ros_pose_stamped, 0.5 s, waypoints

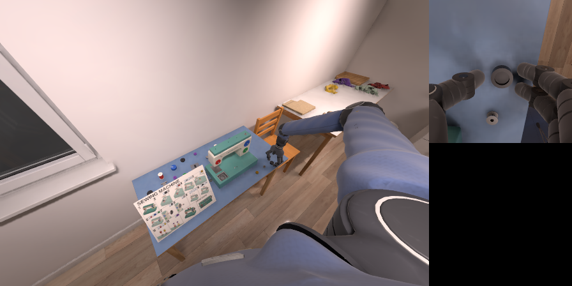R 669 -755 767, -1 0 -100, -96 -27 0, 43, tips 0 -33 176, 15 32 178, -15 32 178. Base. Head -20 45. Camera 134 -39 1746, 66 -24 -71, -34 -94 0
pose: {position: {x: 0.6692, y: -0.7549, z: 0.7671}, orientation: {x: -0.798, y: 0.602, z: 0.003, w: 0.000}}
gripper: {position: 0.0426}
thumb: {thumb_x: 0.0000, thumb_y: -0.0332, thumb_z: 0.1763}
index: {index_x: 0.0152, index_y: 0.0318, index_z: 0.1780}
middle: {middle_x: -0.0152, middle_y: 0.0318, middle_z: 0.1780}
base: {forward: 0.0000, left: 0.0000, turn_left: 0.000}
head: {pan: -0.349, tilt: 0.784}

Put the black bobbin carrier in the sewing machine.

pose: {position: {x: 0.6696, y: -0.7551, z: 0.7608}, orientation: {x: -0.799, y: 0.602, z: 0.001, w: 0.001}}
gripper: {position: 0.0430}
thumb: {thumb_x: 0.0000, thumb_y: -0.0335, thumb_z: 0.1764}
index: {index_x: 0.0152, index_y: 0.0322, index_z: 0.1779}
middle: {middle_x: -0.0152, middle_y: 0.0322, middle_z: 0.1779}
